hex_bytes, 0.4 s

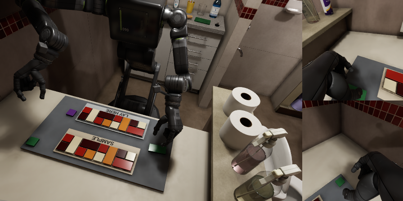R -377 500 453, 13 87 -48, -96 0 -27, 27, tips 15 18 125, 15 76 125, 6 43 74, -10 40 66, -22 39 59. L 101 601 372, -43 87 -26, -51 1 86, 26, tips 15 -18 125, 15 -76 126, 7 -44 74, -10 -40 66, -21 -39 60. Base. Camera 1515, 8 72 69, 99 -11 0

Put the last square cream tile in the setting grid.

done
